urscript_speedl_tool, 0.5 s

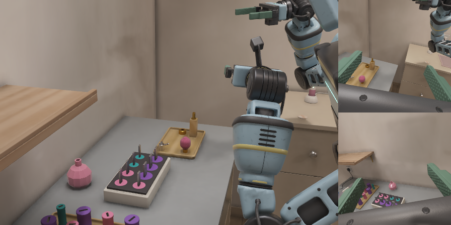R 257 149 1287, -97 7 -21, -21 0 98, 110. L 215 261 959, 5 12 99, 99 9 -6, 110. Base. Camera 660, 0 37 93, 100 0 0

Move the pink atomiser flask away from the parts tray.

speedl(in_tool([0.000, 0.000, 0.000, 0.00, 0.00, 0.00]), a=5) # right
rq_move(0) # right
speedl(in_tool([0.000, 0.000, 0.000, 0.00, 0.00, 0.00]), a=5) # left
rq_move(0) # left
set_base([0.082, -0.156, -0.248])
